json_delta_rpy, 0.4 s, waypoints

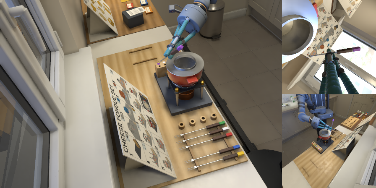R 570 -89 1102, 49 78 -39, -74 61 29, 8. Base. Camera 487 617 1662, 20 -65 -73, -98 -16 -13

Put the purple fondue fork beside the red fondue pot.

{"arm": {"position": {"x": 36.6, "y": -85.3, "z": -6.4}, "rotation": {"roll": 15.2, "pitch": 9.2, "yaw": -17.4}, "grip": 0.00}, "base": {"forward": 0.0, "left": -0.2, "turn_left": 0.0}}
